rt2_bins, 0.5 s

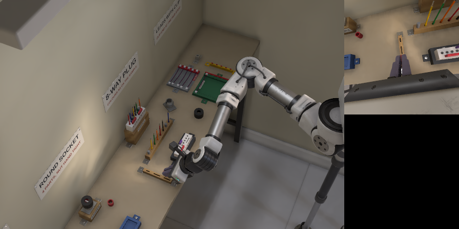R 776 51 61, 62 -18 -77, -28 -96 0, 4. Camera 596 928 1534, 10 -61 -79, -99 -13 -3

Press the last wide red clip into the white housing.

0 120 107 150 129 128 196 254
